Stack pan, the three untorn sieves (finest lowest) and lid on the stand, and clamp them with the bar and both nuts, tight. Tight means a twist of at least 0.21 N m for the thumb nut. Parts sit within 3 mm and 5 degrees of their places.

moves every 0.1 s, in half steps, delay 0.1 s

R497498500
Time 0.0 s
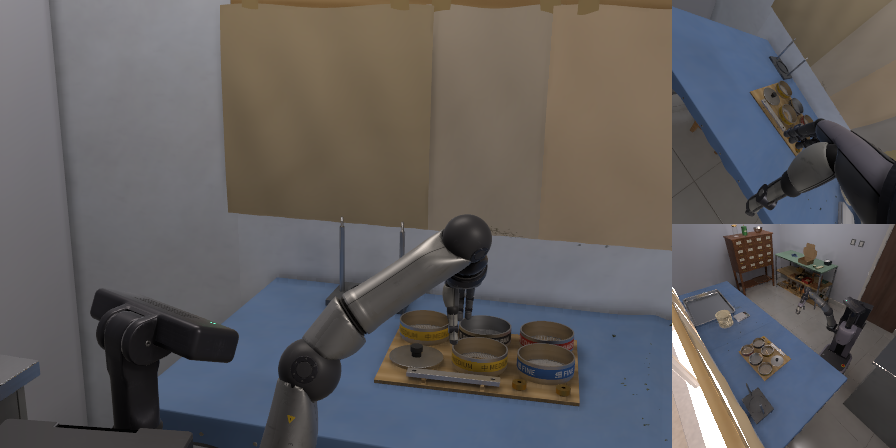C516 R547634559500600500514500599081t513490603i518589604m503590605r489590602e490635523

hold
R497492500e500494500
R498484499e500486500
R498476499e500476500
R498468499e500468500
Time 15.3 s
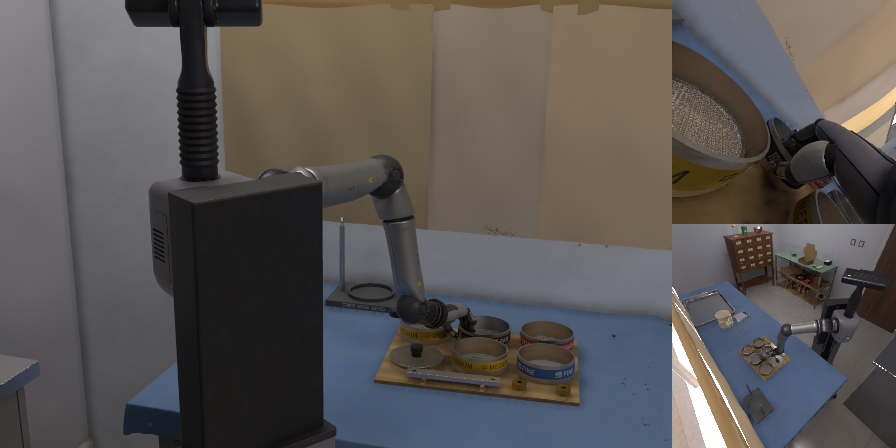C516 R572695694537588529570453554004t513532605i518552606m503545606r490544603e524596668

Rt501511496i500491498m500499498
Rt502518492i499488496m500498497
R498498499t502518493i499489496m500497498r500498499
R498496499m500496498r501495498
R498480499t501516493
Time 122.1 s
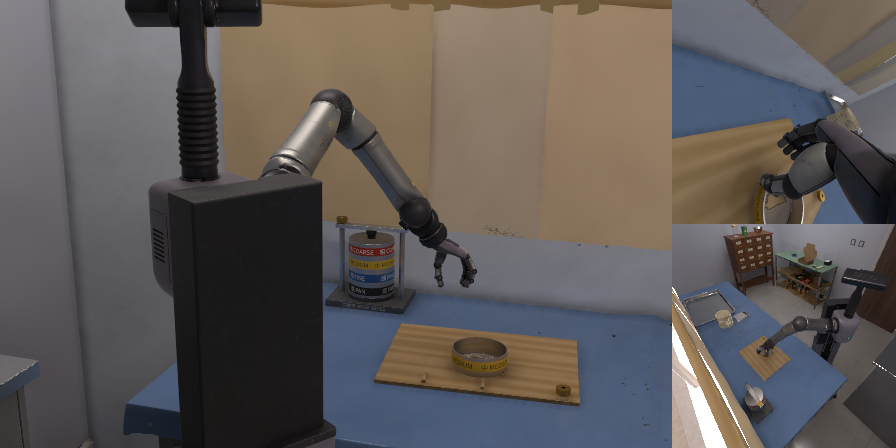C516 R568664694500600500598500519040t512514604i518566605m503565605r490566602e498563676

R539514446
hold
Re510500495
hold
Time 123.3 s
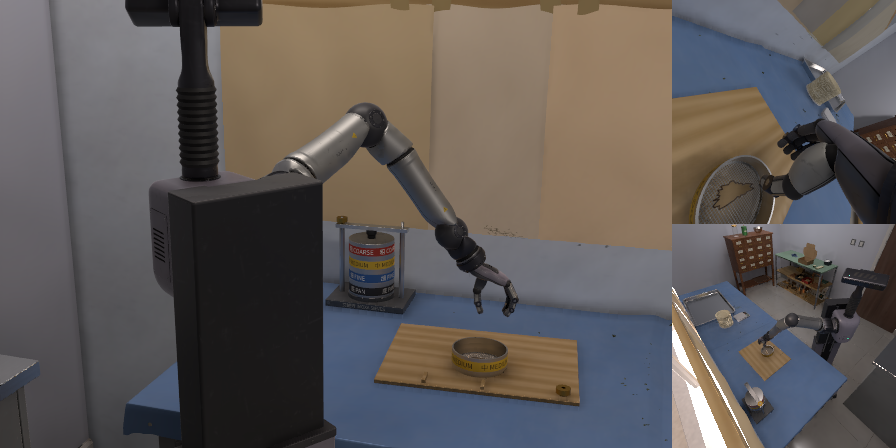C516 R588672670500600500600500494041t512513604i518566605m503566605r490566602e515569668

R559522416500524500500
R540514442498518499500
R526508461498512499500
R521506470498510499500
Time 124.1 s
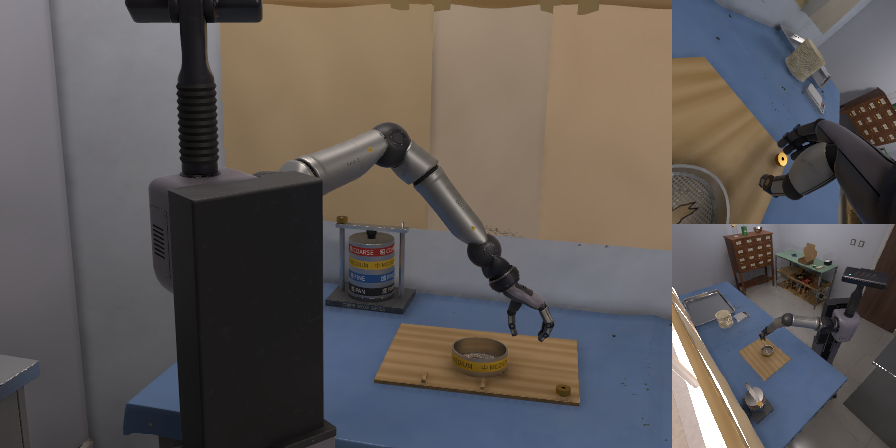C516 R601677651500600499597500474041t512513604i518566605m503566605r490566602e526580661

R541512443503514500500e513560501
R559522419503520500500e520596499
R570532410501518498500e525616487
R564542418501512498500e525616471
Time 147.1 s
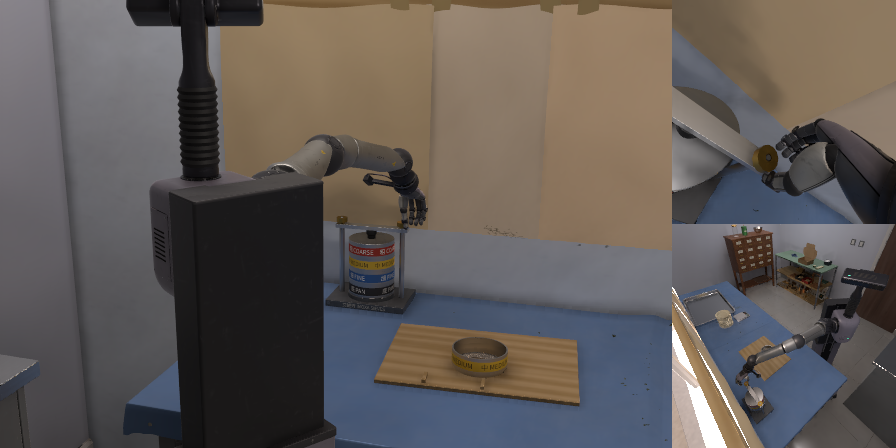C516 R547648766500600499551501586031t510516605i518560605m503560605r490561602e493589687

R428496519
R447500488t504507499e439460506
R490500462t501502500e465456501
R532496451
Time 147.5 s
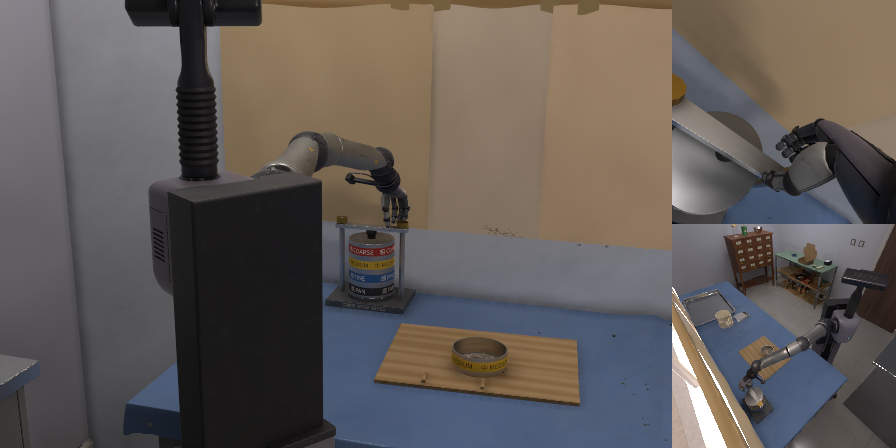C516 R536648768500600500550500586028t513519604i518560605m503560605r490562602e483585689

R564496447r500499500
R577498445t500498500i500501500m500502500r499496499
R562500462r499496499
R536498489t500497500i499500500m500498500r500502500
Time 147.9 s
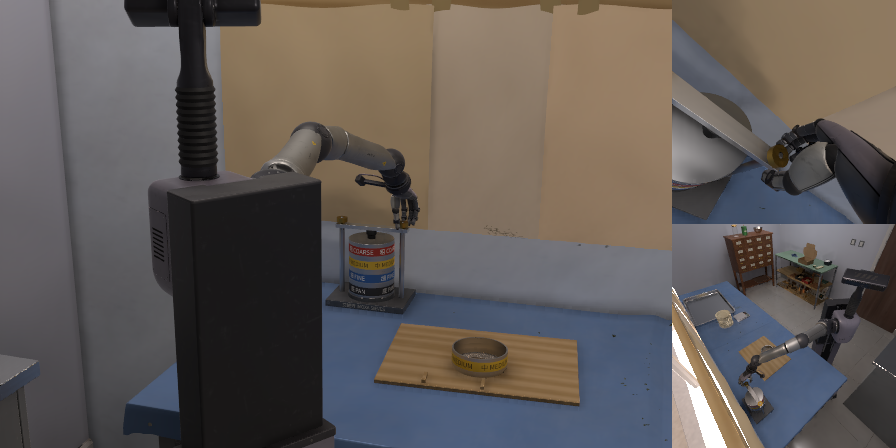C516 R546648762500600500550500586033t513518605i518564606m503563605r489561602e489582687

R494496519i499499500m500501500
R468498531t500498500i500501500
R466500524
hold
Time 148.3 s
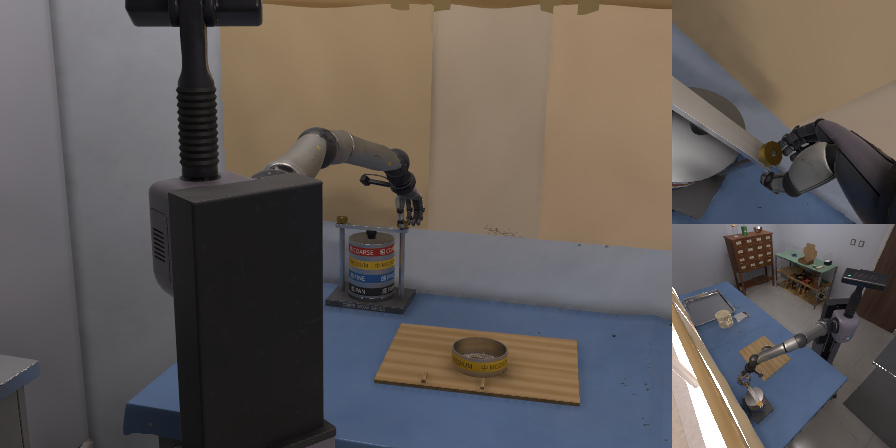C516 R544648765500600499551501586036t513515605i518564605m503563605r490564602e489585688

hold
R497498497
hold
hold
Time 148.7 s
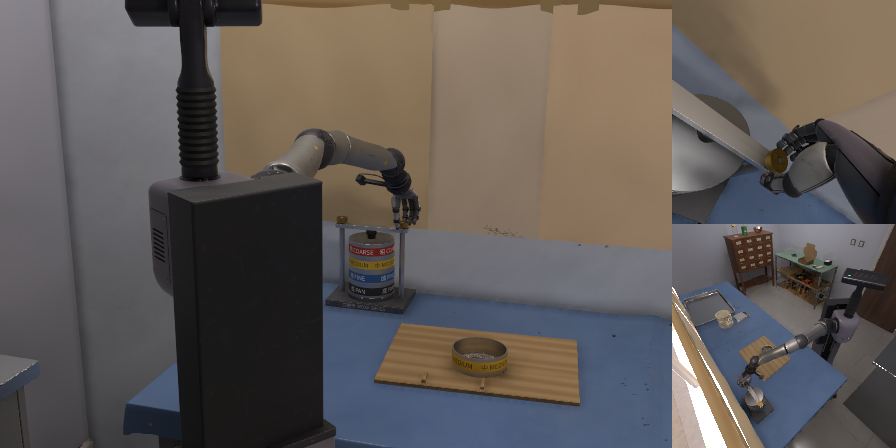C516 R543648766500600500551500586036t512515605i518564605m503563605r490564602e488586688

R500498497500486500500
R501496496500472500500
R501496496500454500500
R501498496502444501500
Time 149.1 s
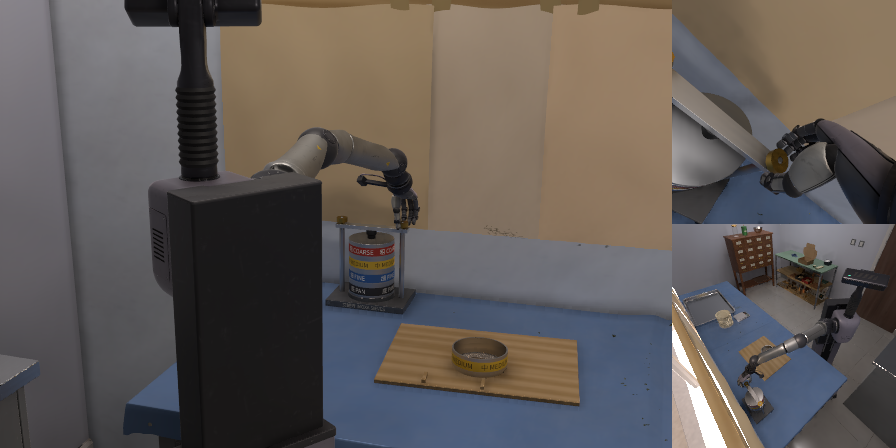C516 R543648766500600499539501592036t512515605i518564605m503563605r490564602e492585687

R500498497502438501500
R500498497502438501500
R500496497501454498500
hold
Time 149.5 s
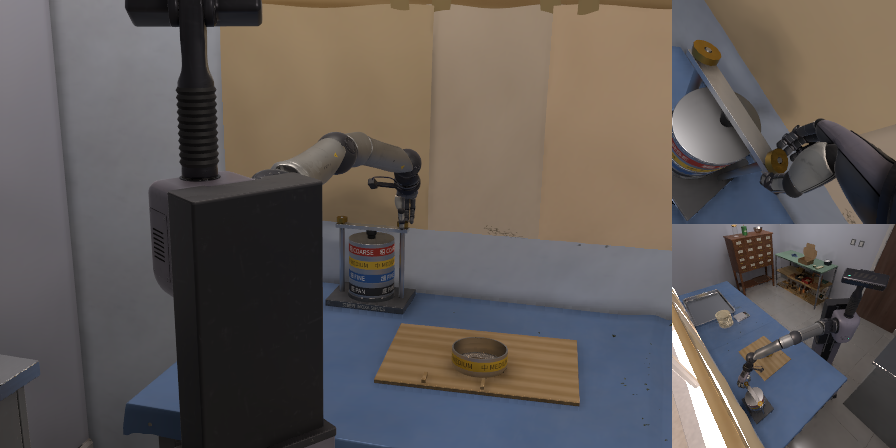C516 R544648766500600499506501600036t512515605i518564605m503563605r490564602e502589683

hold
Rt500505500i500495500m500496500r500496500
Rm500495500r500495500
Rt500505500i500495500m500495500r500495500
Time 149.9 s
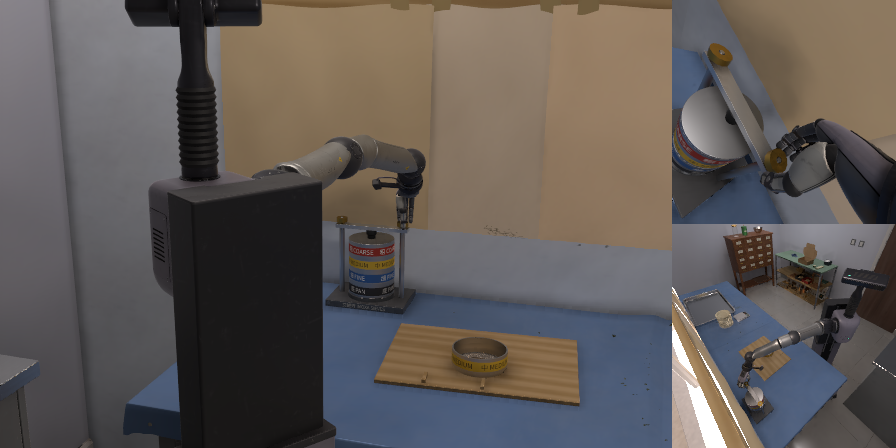C516 R544648766500600500502500600032t513517605i518561605m503562605r490562602e503589683

Rt500505500i500494500m500495500r500495500
Rt500499500i500494500m500495500r500495500
Rt500499500i500499500m500495500r500495500
Rt500508498i500495498m500499499r500495500
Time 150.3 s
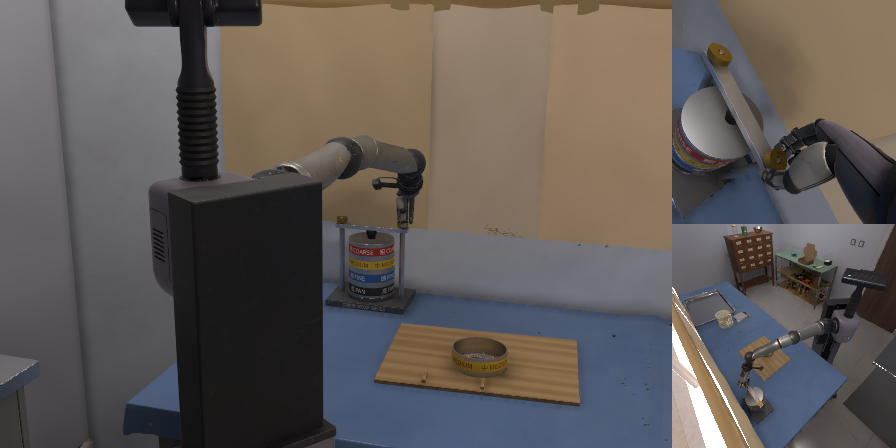C516 R544648766500600500502500600025t513519605i518557606m503556605r490555602e503589683

Rt502522494i499489496m500497498
Rt502527491i499486495m500495497
Rt502524492i499486496
Rt502524491i500484495m501493497
Rt502527489i499483494m501492497
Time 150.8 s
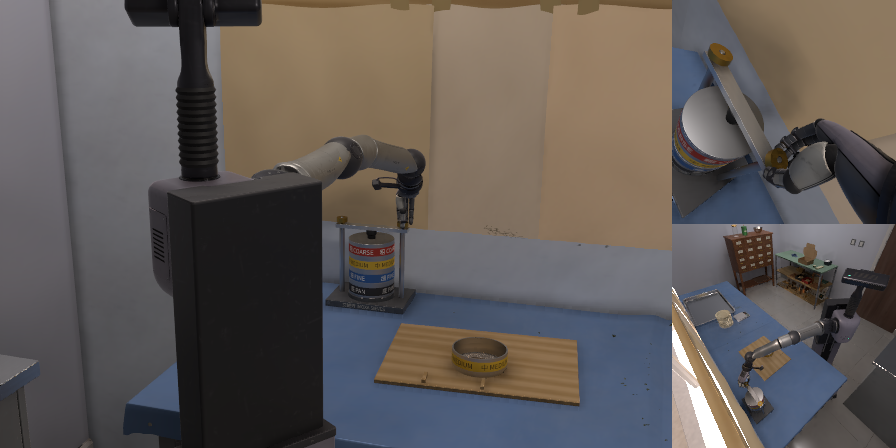C516 R544648766500600500502500600021t514522604i518556605m503556605r490551602e503589683

R498498499500502500500t502530487i499481493m501491497
R498498499500514500500t502531487i499480493
R498498499500528500500
R498498499500540500500e457478516
R498498499500548500500
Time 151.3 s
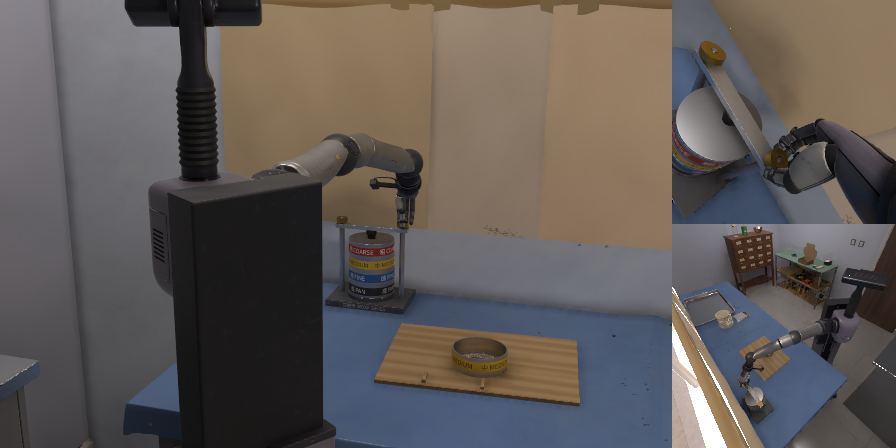C516 R543648766500600500511500599021t512523604i519555605m504556605r490551602e501588684

R498498499500552500500
R500498497500554500500t506531486i497482493m500489496
R500498497500554500500
R501498498500554500500t510531486
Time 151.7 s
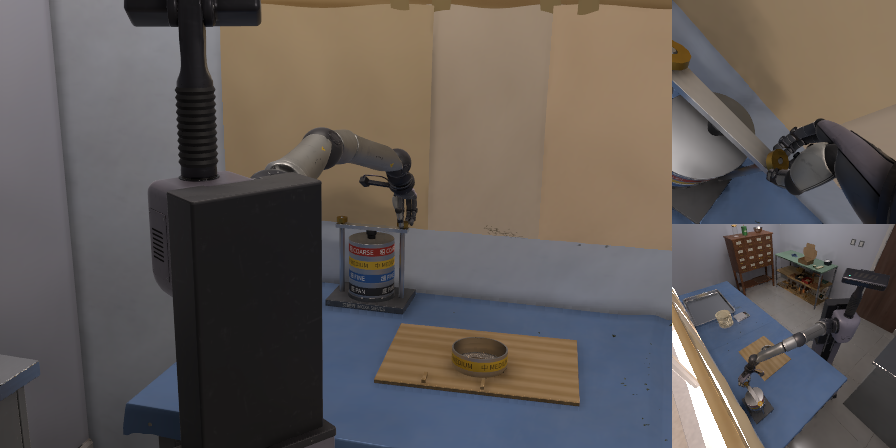C516 R543648766499600500540500592021t508523604i519555605m504557605r490551602e493585687

R501498496500554500500
R501498496498554499500
R501498496498554499500
R501498496498554499500
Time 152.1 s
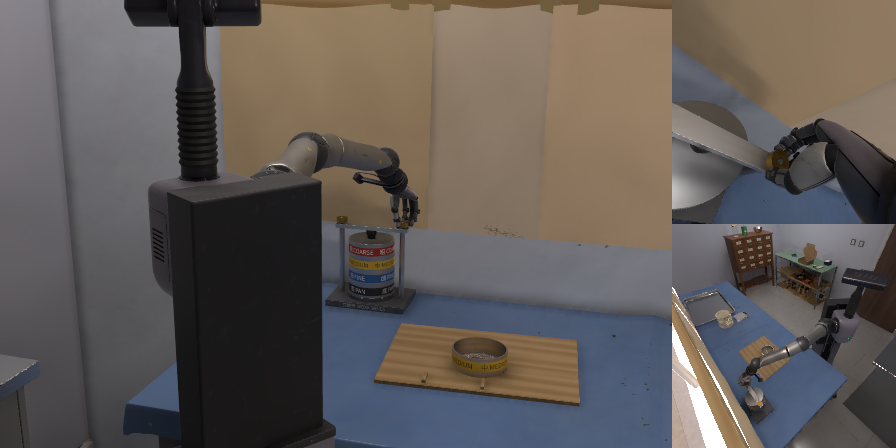C516 R543648766500600500568501573021t511523604i518555605m504557605r490551602e484589689

R501498496501554498500
R501498496501552498500
R501498496500538500500
Rt509531486
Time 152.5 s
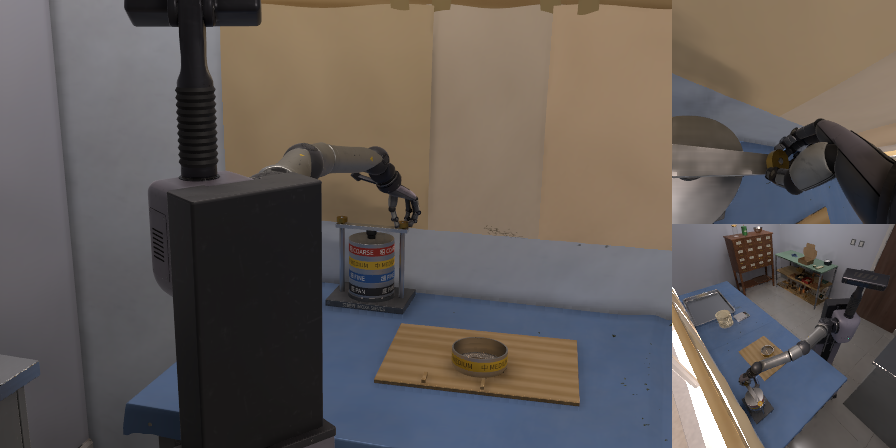C516 R543648766500600500585500553020t511523604i518555605m503557605r490551602e482594690

hold
R501498493
hold
hold
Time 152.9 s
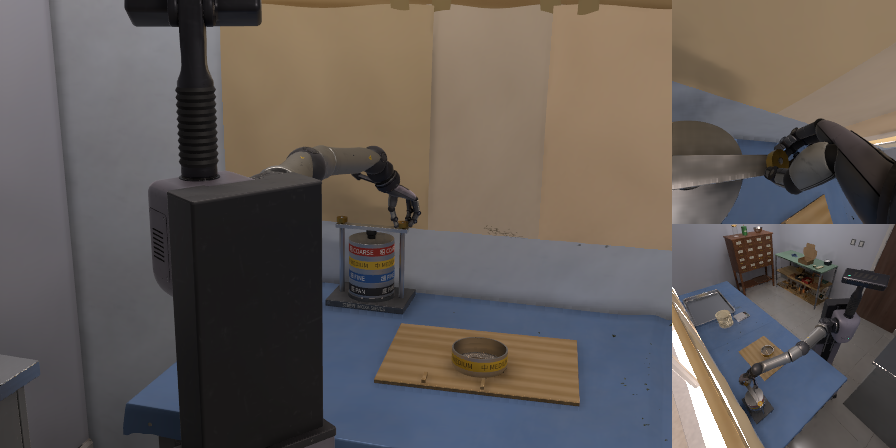C516 R543648766500600500588500548020t512523604i518555605m503557605r490551602e483596690

hold
R500498494t504516495i499490497m500494498
R498498496t499500500i500499500m500499500
Rt500499500i500501500m500501500r500502500
Rt500498500i500503500m500503500r500503500
Rt501497500i500504500m500504500r500505500
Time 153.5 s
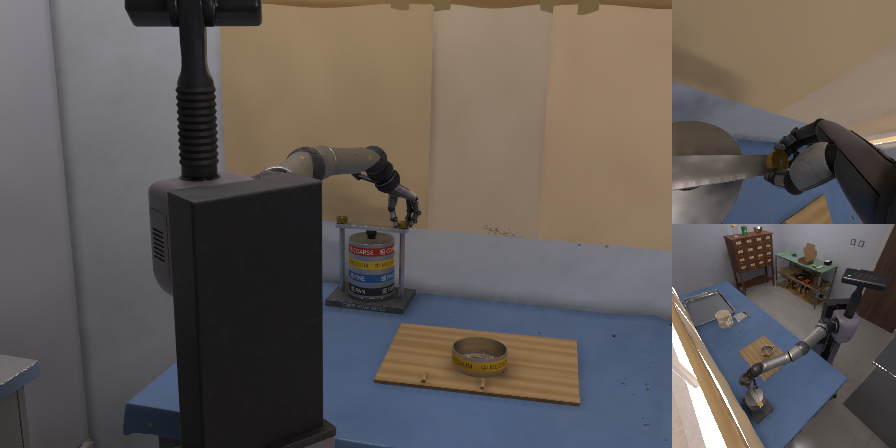C516 R543648766500600500588500548024t511521604i518557605m503559605r490552602e484596690

Rt501492500i500507500m500507500r500510500
Rt501493500i500507500m500504500r500510500
Rt501496500i500503500
hold
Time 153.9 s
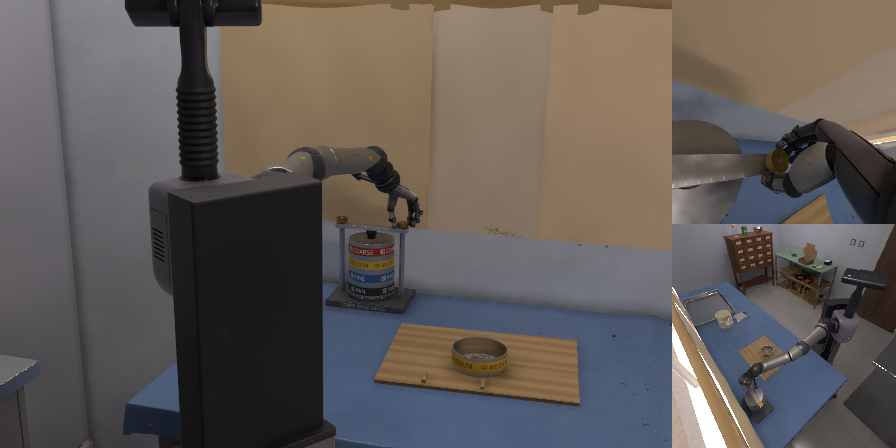C516 R543648766500600499588500548038t512514604i518564606m503564605r490563602e484596690

R498496499500492500500t500501500m500499500
R500496497500480500500
R501496496500460500500
R500498494500440500500
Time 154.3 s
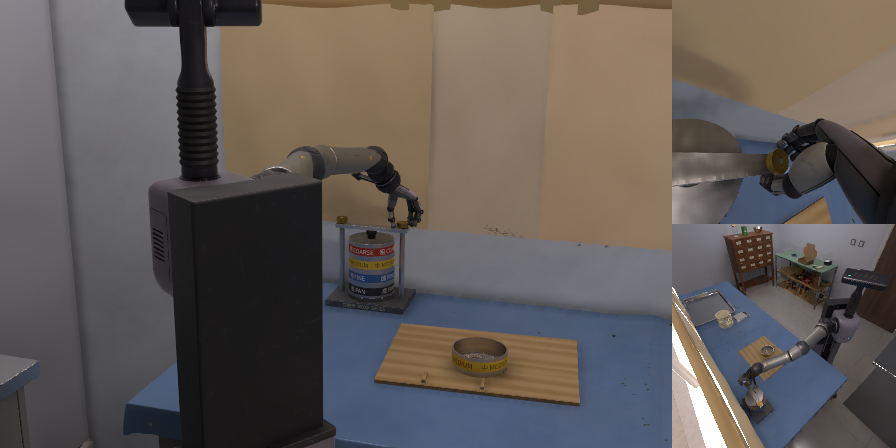C516 R543648766500600499586501552037t512515604i518564606m503564605r490564602e484595690

R500498494503426500500e519454493
R498498496503420500500
R498498496501416498500
R498498496501416498500
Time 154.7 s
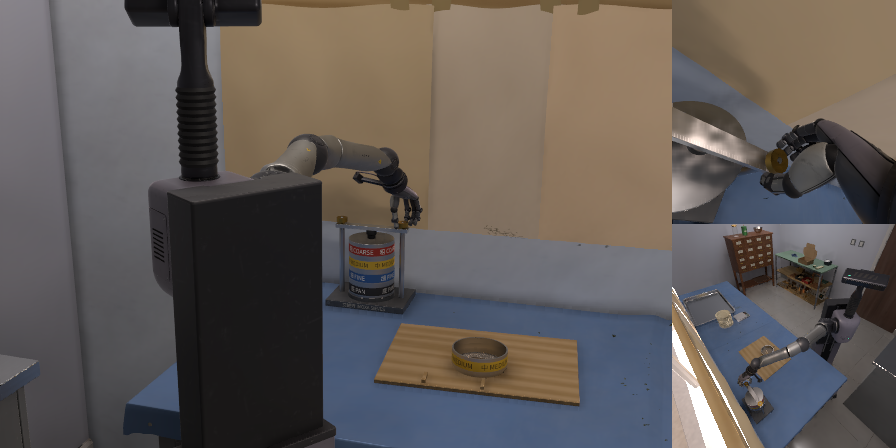C516 R543648766499600500561501580036t512515604i518564606m503563605r490564602e486588689

R498496496501430498500
R500496497501456498500
hold
R497496497500492500500
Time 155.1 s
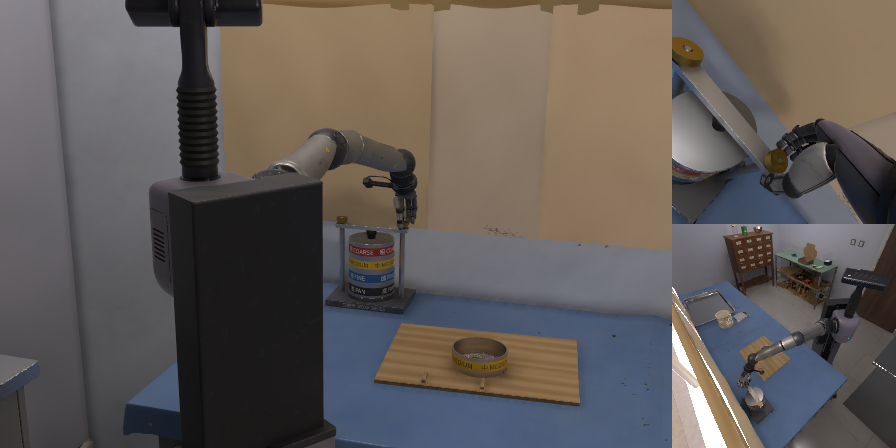C516 R543648766500600500524500597036t512515604i518564606m503563605r490564602e496585686

Rt500505500i500494500m500495500r500495500
hold
Ri500494500m500495500r500495500
Rt500504500i500494500m500495500r500495500
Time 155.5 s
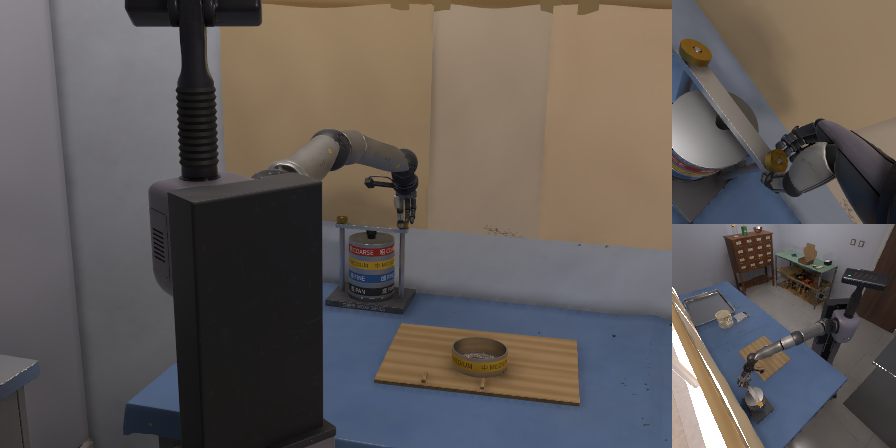C516 R543648766500600500521500598028t512519604i518559606m503559605r490560602e497585685

Ri500499500m500495500r500495500
Rt500504500m500499499r500495500
Rt501506499i499494499m500498499r500494500
Rt502518495i499486496m500494498
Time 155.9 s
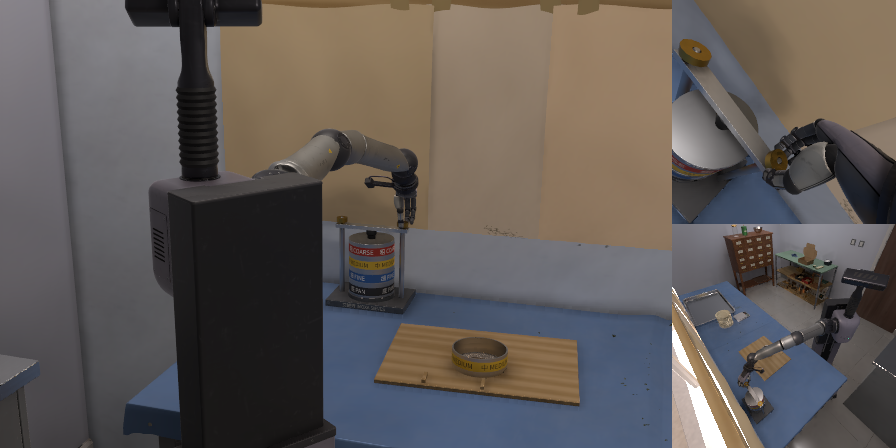C516 R543648766500600500521500598024t513521605i518558606m503558606r490554602e497585685

Rt503528488i499480493m500489496
Rt503530487i499479492
Rt503531487i499479492m501488496r500498500
Rt503530487
R500498497500508500500
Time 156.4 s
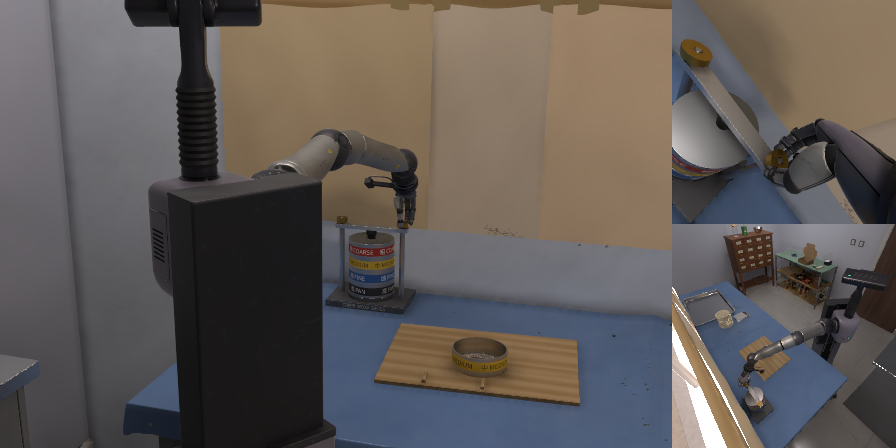C516 R543648766500600500521500598020t513523604i519555605m503556605r490549602e497585685

R500498497500520500500
R498498499500534500500
R498498499500544500500
R500498497500548500500
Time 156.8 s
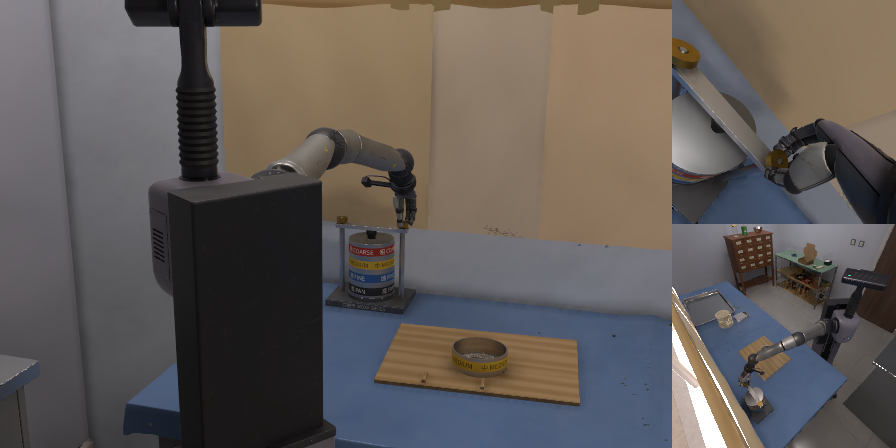C516 R543648766500600500536500593020t510523604i519554605m504557606r490549602e492585687

R501498498500550500500
R503498497500552500500t508531487i498482493m500486495
R503498497498552499500
R501498496498552499500t511531486m500486494
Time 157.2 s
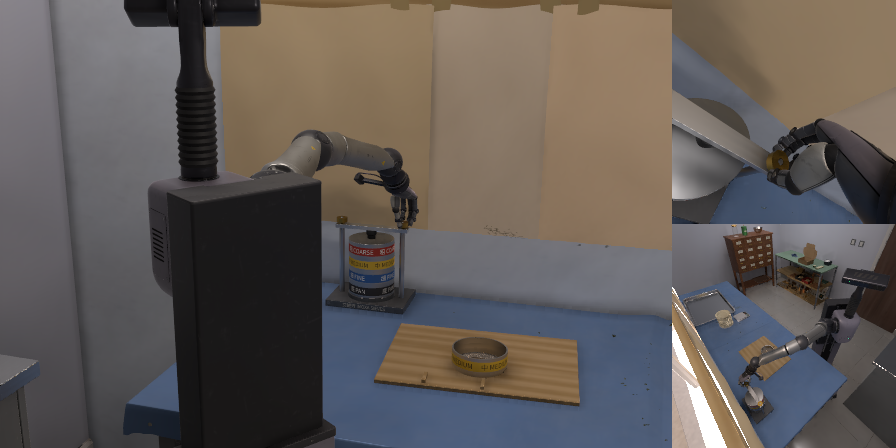C516 R543648766499600500558500582020t508523604i520553605m504558606r490549602e487586688

R501498496500552500500
R501498496500552500500
R502498494500552500500t513531486
R502498494500544497500
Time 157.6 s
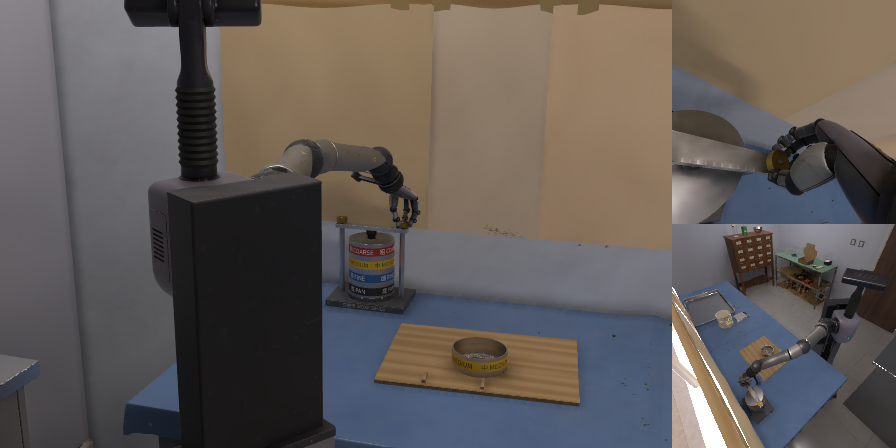C516 R543648766499600500579501561019t507524604i521553605m503557606r490549602e483592690

Rt514531486i496481492
R502498494500514500500
hold
Rt515531486
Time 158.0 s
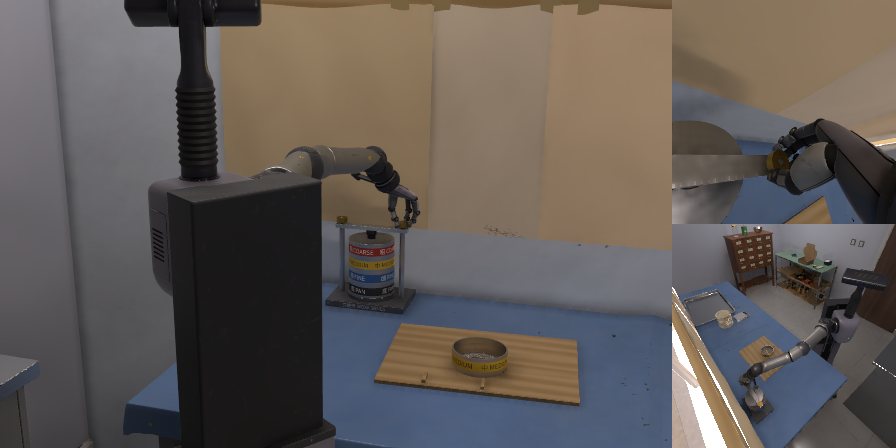C516 R543648766500600500587500549020t508523604i520554605m503557606r490549602e483596690

hold
Rt512524491i498485495m501490496
R498498496500500500500t503509498i499495499m500497499
R497498497t498500500i500501500m500501500r500501500
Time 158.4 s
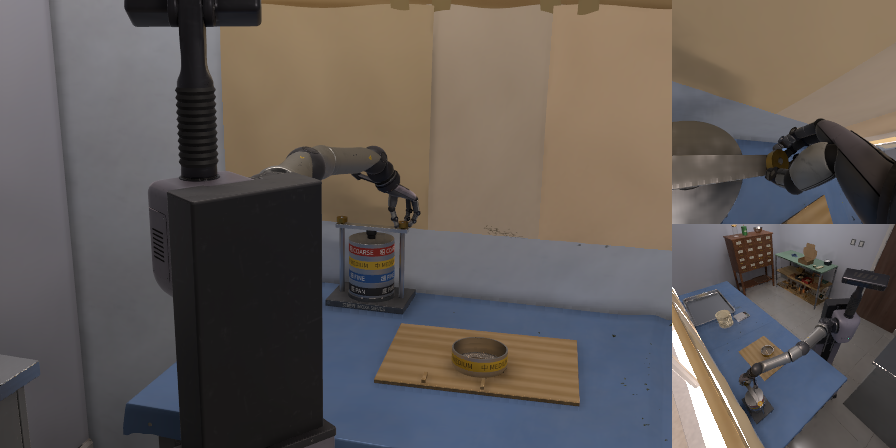C516 R543648766500600500587500549021t510523604i520554606m503557606r490549602e483596690

Rt498498500i499502500m500502500r500503500
Rt499497500i500503500m500503500r500504500
Rt500496500i500504500m500504500r500505500
Rt502492500i499508500m501508500r500509500
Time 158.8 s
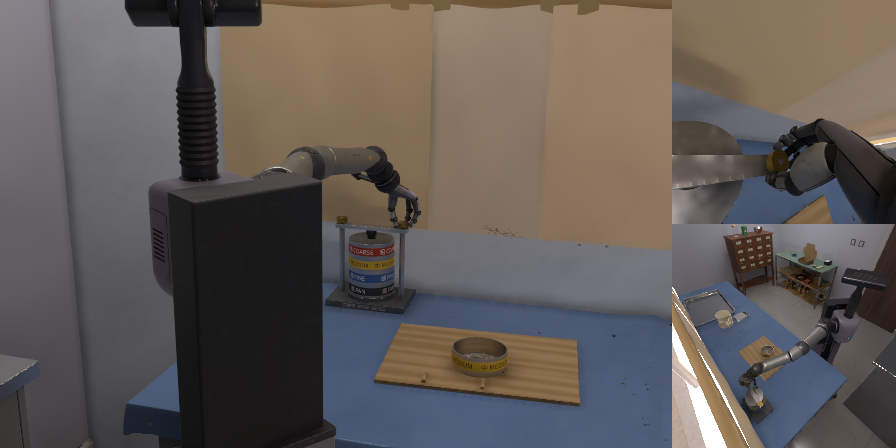C516 R543648766500600500587500549026t508520604i520558606m502560606r490552602e483596690

Rt503494500i498507499m501504499r500510500
Rt503497500i498504499r500509500
Rt503500500i499500500m500498500
R500496497500490500500
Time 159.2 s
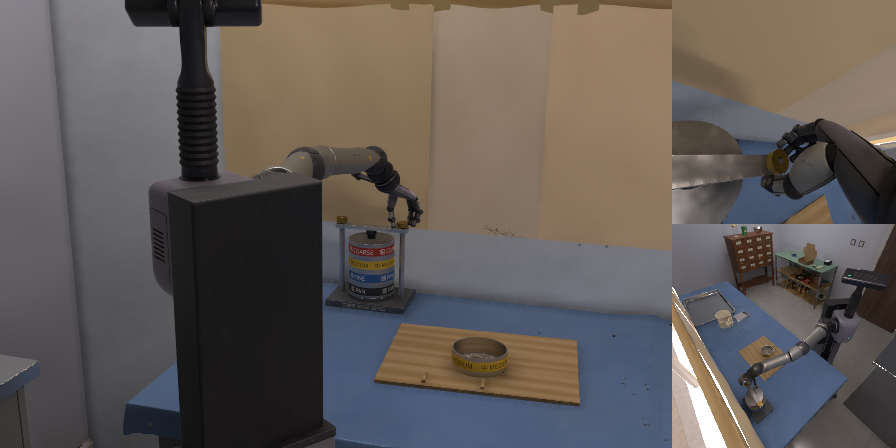C516 R543648766500600500587500549038t511514604i518564605m503565605r490563602e483596690

R501498496500478500500
R501498493500454500500
R500498494500430500500
R500498494500412500500e540448487
